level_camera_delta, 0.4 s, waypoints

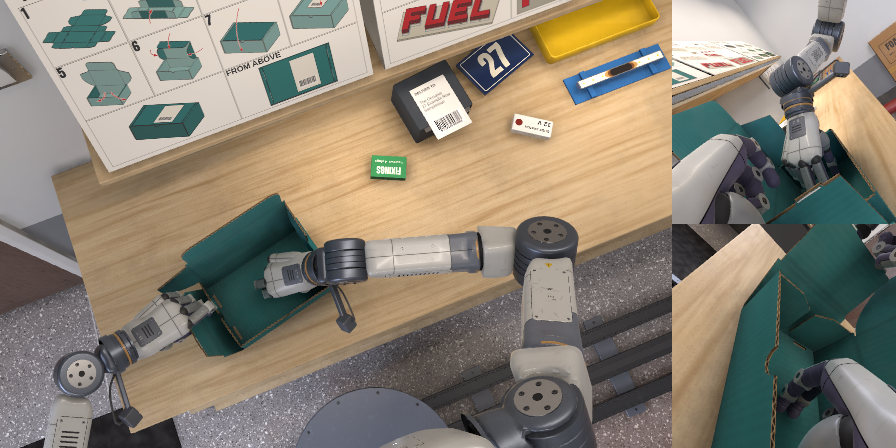R -108 1314 209, -6 98 17, -98 -2 -22, 49, tips 15 13 124, 23 76 125, 6 79 125, -10 40 66, -21 39 59. L -248 1204 130, 42 86 30, -71 51 -49, 24, tips 19 -19 106, 16 -74 108, 6 -44 74, -10 -40 66, -21 -39 59. Base. Camera 1332, -1 97 24, 100 1 0

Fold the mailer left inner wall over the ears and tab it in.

R505517502500500497482t505512500i500491499m500500500r500500500l500500500 L456523471505500492499t499500501i500500500m499500501r500500500l500500500 B500500500
